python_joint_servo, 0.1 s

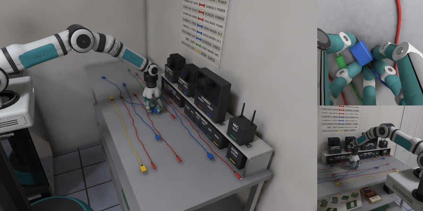R joints -11 71 57 -4 51 -98, 746 120 16, 2 -5 -100, -37 93 -6, 26, tips 0 -44 147, 20 -6 146, 7 6 147, -7 6 147, -20 -6 146. Torso joints 790. Base. Camera 324 -932 755, 34 78 -53, 92 -40 0
arm.servo_j([-0.194, 1.238, 0.992, -0.075, 0.896, -1.710])
arm.gripper.move(0.026)
arm.move_thumb(0.000, -0.044, 0.147)
arm.move_index(0.020, -0.006, 0.146)
arm.move_middle(0.007, 0.006, 0.147)
arm.move_ring(-0.007, 0.006, 0.147)
arm.move_little(-0.020, -0.006, 0.146)
torso.move(0.790)
base.move(0.000, 0.000, 0.000)

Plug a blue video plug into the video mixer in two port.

arm.servo_j([-0.257, 1.229, 1.026, -0.294, 0.878, -1.506])
arm.gripper.move(0.024)
arm.move_index(0.019, -0.006, 0.146)
arm.move_middle(0.005, 0.007, 0.147)
arm.move_ring(-0.004, 0.005, 0.147)
arm.move_little(-0.019, -0.006, 0.146)
